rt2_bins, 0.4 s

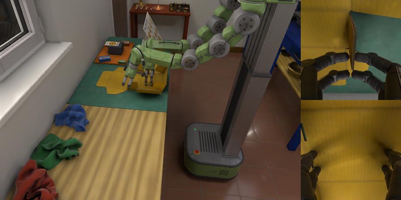R 551 -34 15, 0 0 -100, 0 100 0, 126, tips 18 -73 147, 18 73 147, -18 73 147, -18 -73 147. L 692 113 45, 34 0 -94, 1 100 0, 7, tips 19 12 131, 18 -11 130, -18 -9 131, -18 9 131. Base. Camera 420 1299 877, 7 -78 -62, -99 -11 2

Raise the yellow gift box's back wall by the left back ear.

0 128 128 128 128 128 128 24 129 127 127 128 128 128 128 128 128 128 128 128 128 126 126 128 128 128 255 128 128 127 128 129 127 128 130 128 128 126 128 128 128 128
